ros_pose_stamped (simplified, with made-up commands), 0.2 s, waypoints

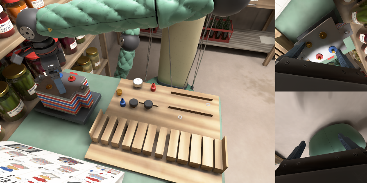R 267 -297 198, -36 34 -87, -87 -46 18, 110. L 781 -283 984, 0 0 -100, -68 -73 0, 106. Base. Camera 1115 158 1441, -62 -25 -74, -37 93 -1
right_pose: {position: {x: 0.2671, y: -0.2969, z: 0.1979}, orientation: {x: -0.816, y: 0.519, z: 0.250, w: 0.050}}
right_gripper: {position: 0.1100}
left_pose: {position: {x: 0.7811, y: -0.2828, z: 0.9841}, orientation: {x: -0.931, y: 0.366, z: 0.001, w: 0.001}}
left_gripper: {position: 0.1059}
base: {forward: 0.0000, left: 0.0000, turn_left: 0.000}

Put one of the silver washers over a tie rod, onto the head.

right_pose: {position: {x: 0.2671, y: -0.2971, z: 0.1976}, orientation: {x: -0.816, y: 0.519, z: 0.250, w: 0.050}}
left_pose: {position: {x: 0.7815, y: -0.2830, z: 0.9883}, orientation: {x: -0.931, y: 0.366, z: 0.002, w: 0.001}}
